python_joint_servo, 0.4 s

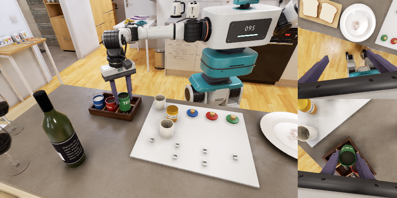R joints 96 105 -84 95 -90 102 -29, 277 -614 1018, 0 0 -100, 34 -94 0, 51. L joints 143 26 -114 86 -44 97 -127, 421 131 1235, 0 0 -100, 0 -100 0, 128. Torso joints 395. Base. Camera 866 -566 1445, -79 9 -60, 14 99 -5
right.servo_j([1.669, 1.827, -1.460, 1.663, -1.574, 1.778, -0.512])
right.gripper.move(0.051)
left.servo_j([2.495, 0.445, -1.993, 1.497, -0.770, 1.691, -2.223])
left.gripper.move(0.128)
torso.move(0.395)
base.move(0.000, 0.000, 0.000)

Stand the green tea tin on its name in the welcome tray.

right.servo_j([1.643, 1.839, -1.500, 1.675, -1.572, 1.714, -0.511])
right.gripper.move(0.040)
